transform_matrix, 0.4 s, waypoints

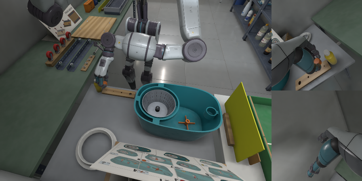R 727 -32 779, 68 60 -43, 70 -71 11, 119, tips 21 -14 152, 30 130 154, 6 130 155. L 499 -37 94, 1 -1 -100, -100 -7 -1, 19, tips 22 -38 153, 34 -78 155, 9 -77 154. Camera 973 385 749, -57 -26 -78, -38 92 -2
right matrix: 0.240 0.696 0.676 0.727 0.375 -0.709 0.597 -0.032 0.895 0.111 -0.432 0.779; gripper: 0.119; thumb: 0.021 -0.014 0.152; index: 0.030 0.130 0.154; middle: 0.006 0.130 0.155
left matrix: 0.071 -0.997 0.007 0.499 -0.997 -0.071 -0.005 -0.037 0.006 -0.007 -1.000 0.094; gripper: 0.019; thumb: 0.022 -0.038 0.153; index: 0.034 -0.078 0.155; middle: 0.009 -0.077 0.154

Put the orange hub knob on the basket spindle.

right matrix: 0.240 0.696 0.677 0.727 0.375 -0.709 0.597 -0.032 0.895 0.111 -0.432 0.779
left matrix: 0.233 -0.973 0.008 0.506 -0.973 -0.233 0.006 -0.001 -0.004 -0.009 -1.000 0.182; gripper: 0.004; thumb: 0.022 -0.047 0.151; index: 0.033 -0.074 0.154; middle: 0.008 -0.073 0.152
